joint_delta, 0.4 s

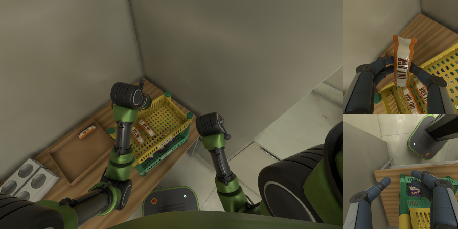R joints -12 -17 137 -35 -97 -130, 365 -226 268, -1 0 -100, -64 77 0, 44, tips 0 -31 146, 12 30 146, -12 30 147. L joints -22 9 127 7 -108 94, 535 106 379, 55 37 -75, -5 -88 -47, 25, tips 0 22 145, 12 -20 146, -12 -20 147. Torso joints 781. Base. Camera 99 -10 971, 50 -7 -86, -14 -99 0

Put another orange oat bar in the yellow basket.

R500500500500500500501t500499500i500500500m500500500 L502521488616545958485t500496499i500503499m500503499 B500500500
